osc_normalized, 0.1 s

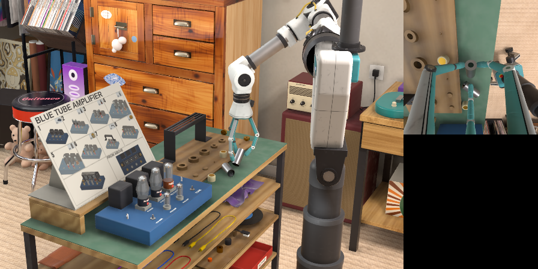R 284 -472 46, 0 0 -100, -60 80 0, 53, tips 0 -23 199, 20 11 199, -46 27 200. Base. Camera 149 1747 992, 12 -92 -37, -99 -13 1

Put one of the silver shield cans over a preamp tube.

[0.014, 0.025, 0.008, 0.000, 0.000, 0.000, 0.40, 0.000, 0.000, 0.000, 0.000, 0.000, 0.000, 0.000, 0.000, 0.000, 0.000, 0.000, 0.000]
